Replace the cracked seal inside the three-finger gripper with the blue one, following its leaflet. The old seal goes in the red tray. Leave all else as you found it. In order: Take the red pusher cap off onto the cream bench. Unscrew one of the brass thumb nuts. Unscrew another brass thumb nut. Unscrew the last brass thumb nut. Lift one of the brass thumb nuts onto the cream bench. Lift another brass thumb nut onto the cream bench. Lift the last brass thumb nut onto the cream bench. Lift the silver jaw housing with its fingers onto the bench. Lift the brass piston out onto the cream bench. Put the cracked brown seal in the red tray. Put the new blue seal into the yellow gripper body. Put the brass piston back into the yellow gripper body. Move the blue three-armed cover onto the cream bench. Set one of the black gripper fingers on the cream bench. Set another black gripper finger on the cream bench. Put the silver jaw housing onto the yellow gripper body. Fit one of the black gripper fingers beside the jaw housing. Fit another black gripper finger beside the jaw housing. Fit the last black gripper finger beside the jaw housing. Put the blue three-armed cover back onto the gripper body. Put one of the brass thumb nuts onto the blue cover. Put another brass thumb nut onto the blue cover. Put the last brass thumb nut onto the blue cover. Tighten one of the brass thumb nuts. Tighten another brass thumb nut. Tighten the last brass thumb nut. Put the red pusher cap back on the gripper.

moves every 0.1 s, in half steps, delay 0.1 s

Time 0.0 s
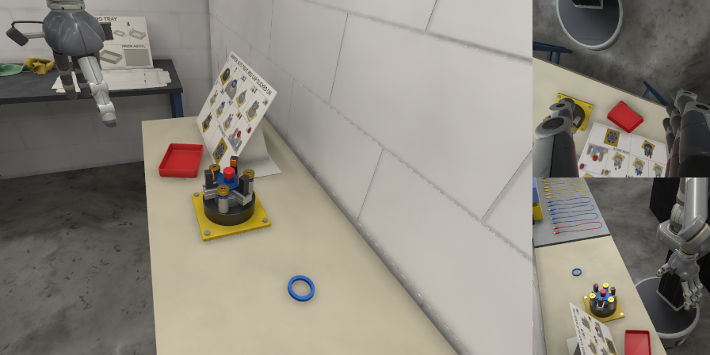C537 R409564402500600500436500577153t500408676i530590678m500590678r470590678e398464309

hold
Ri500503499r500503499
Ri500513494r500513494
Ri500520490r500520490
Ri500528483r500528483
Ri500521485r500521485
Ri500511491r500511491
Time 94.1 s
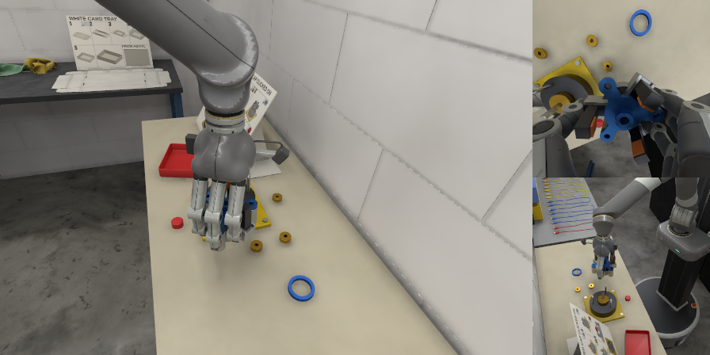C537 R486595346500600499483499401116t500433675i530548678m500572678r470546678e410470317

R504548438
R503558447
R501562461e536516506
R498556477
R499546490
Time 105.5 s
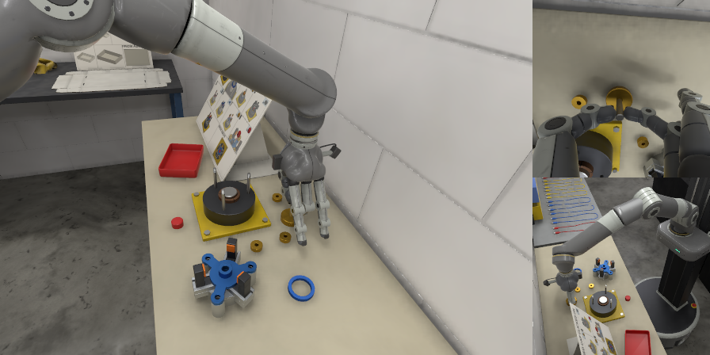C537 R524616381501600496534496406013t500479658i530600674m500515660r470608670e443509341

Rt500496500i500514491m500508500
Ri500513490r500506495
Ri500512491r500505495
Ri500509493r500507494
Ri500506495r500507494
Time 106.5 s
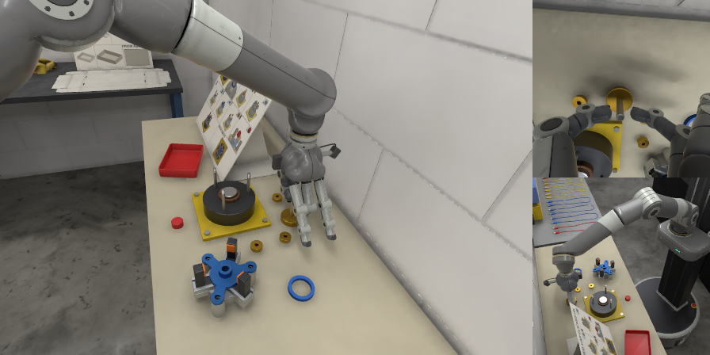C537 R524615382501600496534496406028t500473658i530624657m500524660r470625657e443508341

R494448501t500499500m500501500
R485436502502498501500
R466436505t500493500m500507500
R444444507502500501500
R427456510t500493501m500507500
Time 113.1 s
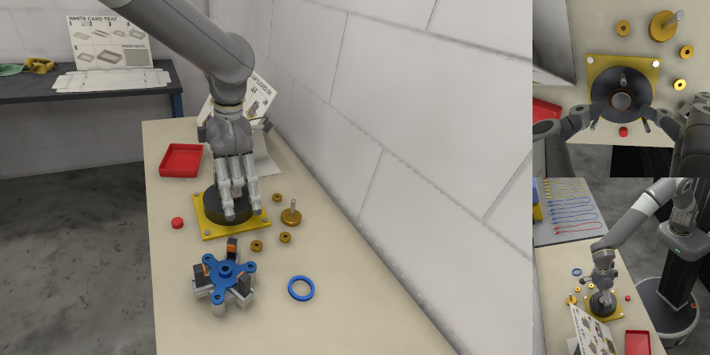C537 R483607387500600501535501406060t500458666i530622659m500541669r470622660e418485337

R500534500502500501500t500502498i500501499m500496495r500503497
R499520502t500503499m500497500
R498512499t500503499i500496503m500495499r500500499
R499512497t500503496i500500499m500496494r500504496
R500514500t500503494i500501499
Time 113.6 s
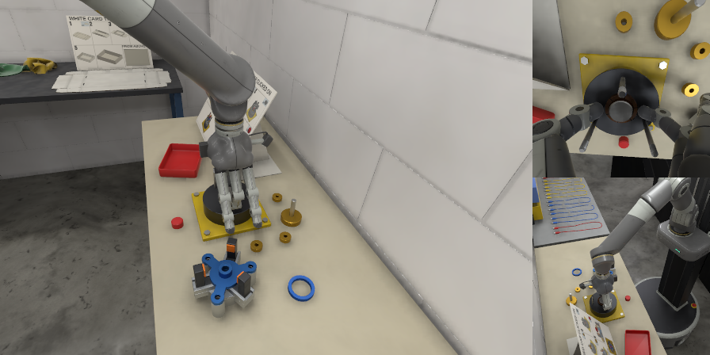C537 R484613387499600502535502406053t500460664i530622659m500536666r470619662e420487338

R500514500t500503494m500498495
Rt500502498m500501500
Rt500499504i500498502m500498501r500504496
Rt500501505i500493506m500496501r500499500
Ri500493506r500496503
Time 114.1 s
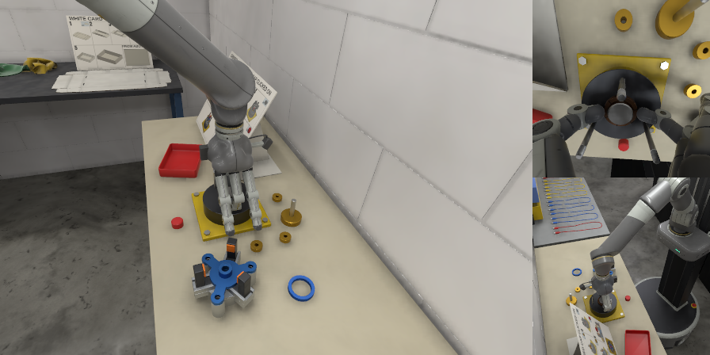C537 R484615387499600502535502406050t500462660i530624658m500534661r470619662e420487338

Rt500503499i500492506m500494497r500496503
Ri500492506r500498501
Ri500492506m500495497r500499500
Ri500492505
Rt500503500i500492505m500496499
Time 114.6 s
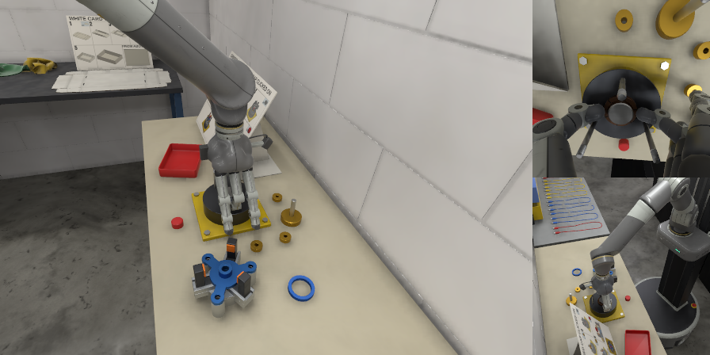C537 R484615387499600503535503406048t500462660i530611667m500533660r470607671e420487338

Ri500493504r500505497
Ri500493504
hold
hold
R499502497t500502500m500497499r500501499
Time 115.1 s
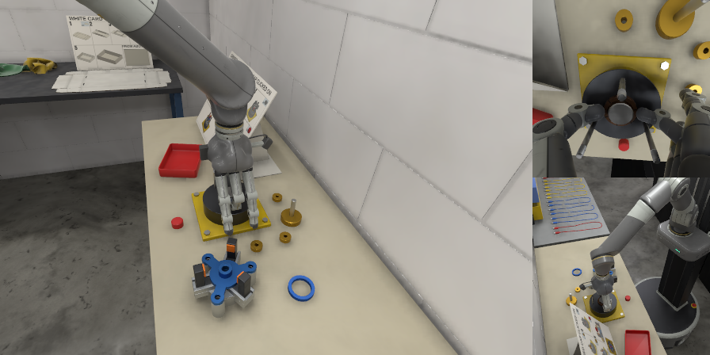C537 R484615387499600503535503406048t500462660i530601673m500534660r470609669e420487338

Rt500501500i500501500m500499500r500499500
Rt500499501i500501499m500501500
Rt500497504i500501499m500502502r500502499
Rt500496506m500503505
Rm500504505
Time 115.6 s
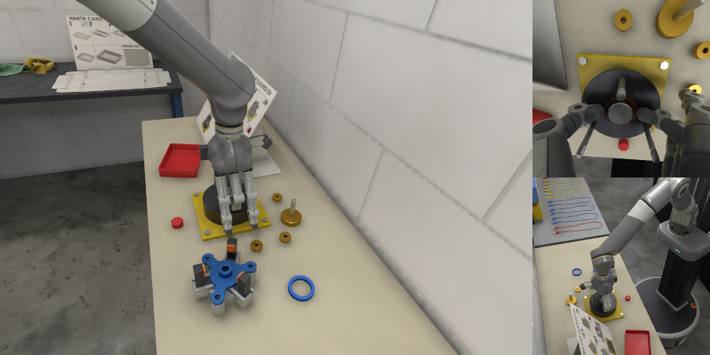C537 R484615387499600503535503406051t500462661i530602673m500535661r470604673e420487338

Rt500496505m500504505
R500508500
Rt500495503m500505504
Rt500496500
Rt500496499m500506503
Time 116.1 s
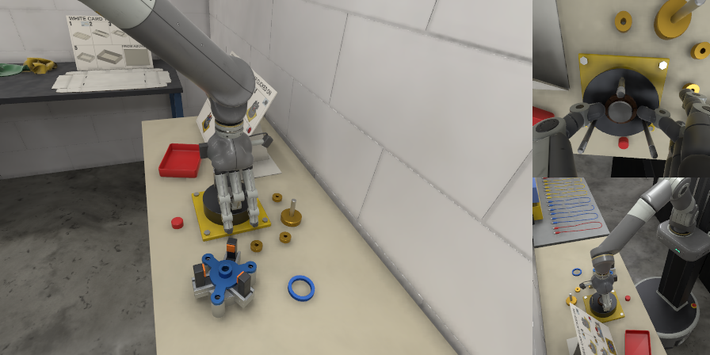C537 R484614387499600503535503406051t500462664i530602673m500536665r470607671e420487338

Rt500497498m500507503
R500508500t500498498
R500488500m500508503
R500464500500500500500t500499503m500509505
R498450499498500499500i500505497m500504503r500505496
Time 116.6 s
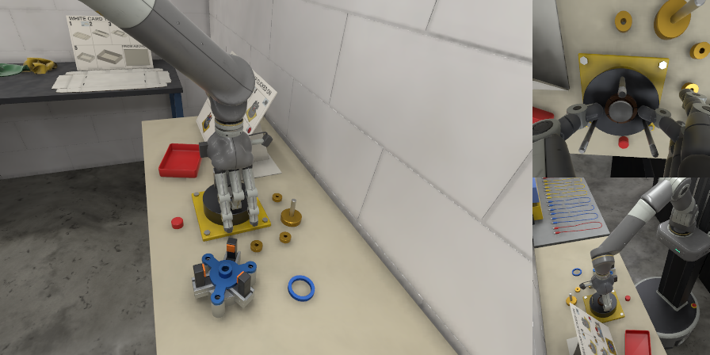C537 R484612387499600502535502406060t500459662i530602673m500542668r470607671e419486337

R499452502497500498500t500500503i500513492m500498501r500511492
R501474503i500515491m500496499r500509493
R500492500t500500501i500513491
Ri500510492r500510492
R500500500
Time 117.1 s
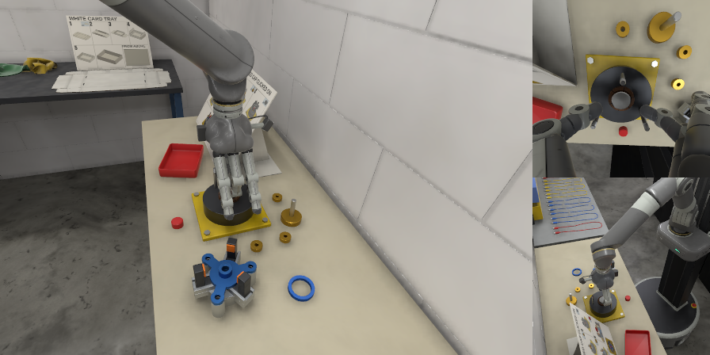C537 R484604387500600500534500406060t500458667i530618663m500541669r470616664e416483336

R500506500i500505496r500507494
R501524498502500501500i500505496
R502542497503500502500i500505496
R502544497
R500534500502500501500t500502497m500496495
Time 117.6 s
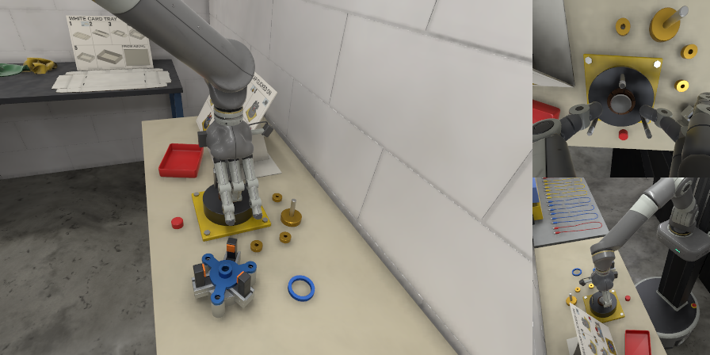C537 R484610387499600501534502406060t500458667i530623658m500541668r470624657e419486337

R497520501t500503498i500500499m500497499
R498512499t500504499i500496503m500495499r500495504
R501512498t500503496i500501499m500496494r500500499
R501514498t500503494r500501499
R501514498m500497495
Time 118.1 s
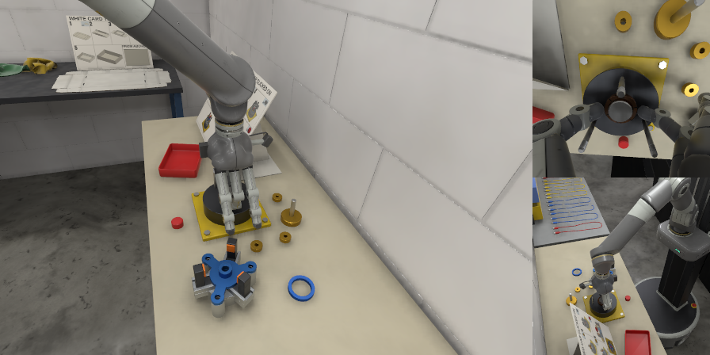C537 R484614387499600503535503406050t500462662i530623658m500535663r470622659e420487338

Rt500501500m500500501
Rt500500504i500497503m500497501r500497503
Rt500501504i500493506m500497501r500493506
Rt500502503i500493506m500494498r500493506
Rt500504498i500492506r500492506
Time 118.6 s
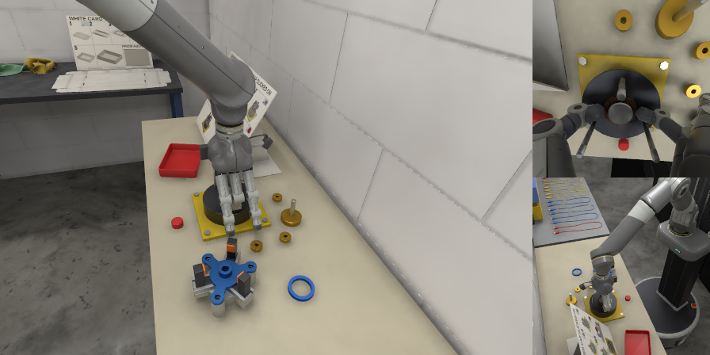C537 R484615387499600503535503406049t500461661i530620661m500534661r470620661e420487338

Ri500492506r500492506
Rt500505496i500492506r500492506
Rt500504498i500492505r500492505
Ri500492505r500492505
hold
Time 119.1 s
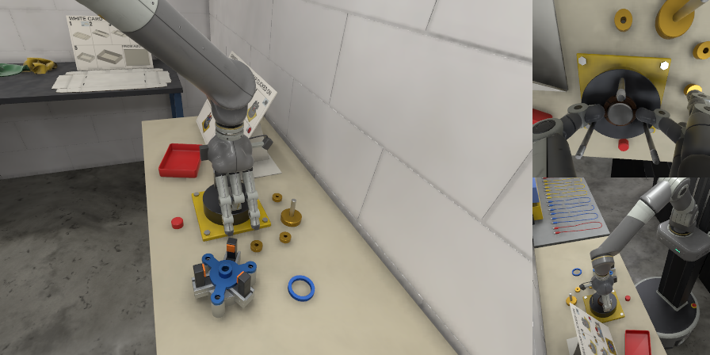C537 R484615387499600502535503406047t500462659i530608669m500532660r470608669e420488339

Ri500494503r500494503
Ri500496502r500496502
R500500500498500499500i500501499r500501499
R500498500497500498500i500505497r500505497
R500494500494500498500i500506496r500507496
